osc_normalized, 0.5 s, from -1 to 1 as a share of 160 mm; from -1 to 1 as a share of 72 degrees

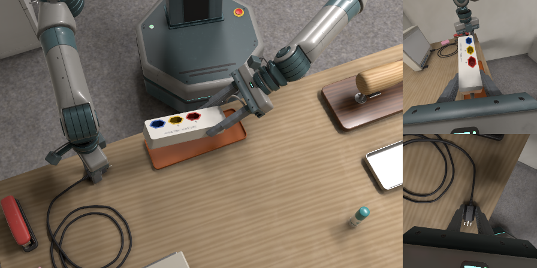R 804 -448 815, 4 -9 -100, -92 -40 0, 34. L 760 -132 902, 18 -84 -51, -98 -17 -7, 58. Camera 1322 -264 2015, -43 9 -90, 20 98 0

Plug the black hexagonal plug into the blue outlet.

[0.002, 0.042, 0.220, -0.022, -0.045, 0.036, 0.63, -0.016, 0.014, 0.067, 0.050, 0.070, -0.007, 0.26]
